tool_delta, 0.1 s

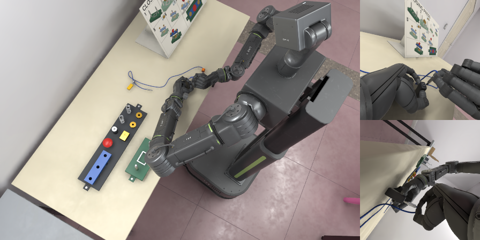R 149 1210 651, -92 14 37, -39 -9 -92, 0, tips 15 33 91, 16 43 92, 6 37 53, -8 36 47, -18 35 43. L 149 1265 653, 79 41 46, 52 -5 -85, 7, tips 15 -25 91, 17 -50 93, 5 -38 52, -9 -36 47, -18 -35 43. Base. Camera 1292, 7 94 35, 100 -8 0

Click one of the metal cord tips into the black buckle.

R496503505500511500501t500506497i501493496m500500500r500500500l500500500 L500500500500500500493t501490495i501510494m500500500r500500500l500500500 B500500500
